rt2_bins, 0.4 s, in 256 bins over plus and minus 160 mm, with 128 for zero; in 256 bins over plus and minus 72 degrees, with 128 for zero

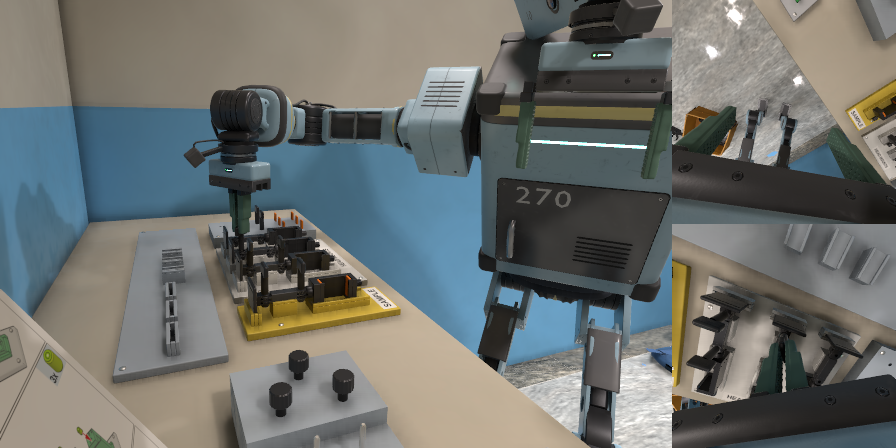R 392 -535 83, 1 0 -100, -8 -100 0, 6. L 432 -4 249, 0 0 -100, 0 -100 0, 110. Base. Camera 969 -13 300, -84 -47 -27, -49 87 2

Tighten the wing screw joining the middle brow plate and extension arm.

0 128 128 127 128 128 40 255 128 128 128 128 128 128 0 128 128 128
